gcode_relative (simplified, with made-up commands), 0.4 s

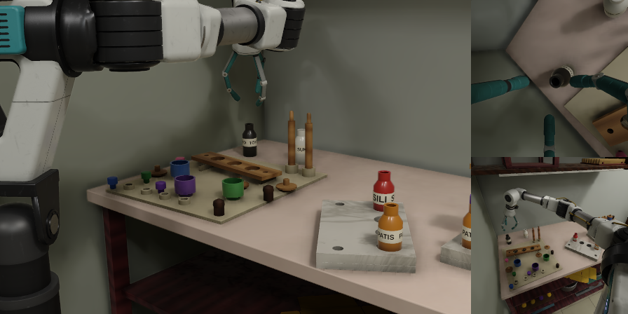R 816 -313 174, 39 2 -92, -84 41 -35, 60, tips 0 -36 199, 31 18 199, -31 18 200. Base. Camera -901 -482 467, 96 12 -26, 12 -99 -3

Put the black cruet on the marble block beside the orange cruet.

G91 G1 X7.1 Y2.8 Z-39.1 A-0.3 B-0.1 C0.2 S60.1
